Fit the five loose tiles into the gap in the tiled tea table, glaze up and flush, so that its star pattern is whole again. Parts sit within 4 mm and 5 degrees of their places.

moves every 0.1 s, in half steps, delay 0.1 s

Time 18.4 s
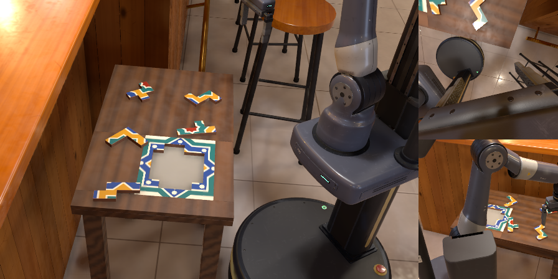C541 R552695600499600500452500588110e598598540

hold
R493500487
R480500470
R456500456
R428500446500500500488
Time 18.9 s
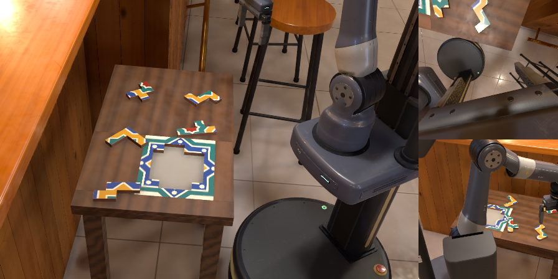C541 R549695595499600500452500588110e598598539

R406502446
R392504451500498500485
R385508460
R384510472500498502487
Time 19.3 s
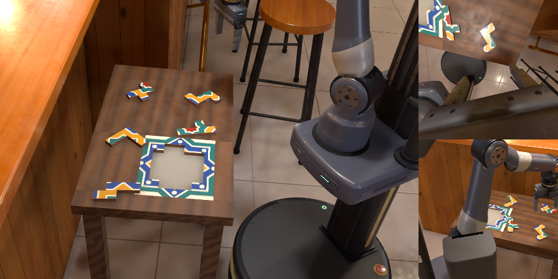C541 R528696584500600500451500587086e590599538

R379512480500498502500
R379516484
R380524490500498500500
R380530494
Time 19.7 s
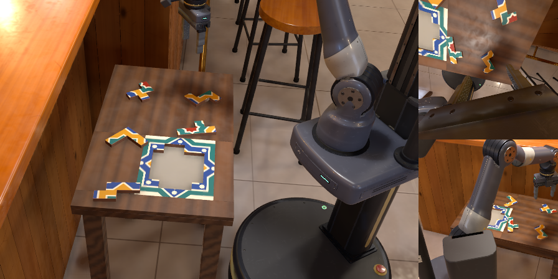C541 R502699579500600500450500587076e573607542

R384540498500498502500
R391548503500498502500
R403566508500496502500
R419586511
